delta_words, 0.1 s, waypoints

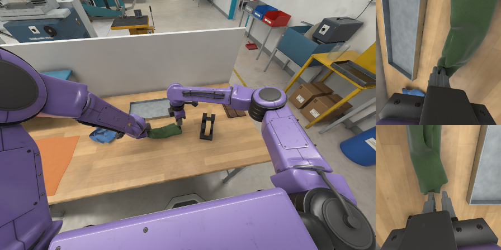R -50 568 419, 0 100 0, -35 0 94, 18. L -235 573 370, -13 87 48, 22 50 -84, 4. Base. Head -10 55. Camera 623, 0 82 57, 100 0 0

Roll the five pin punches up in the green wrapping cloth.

R right 1 tipaway 0 L right 0 close 4 B499500500 E502497
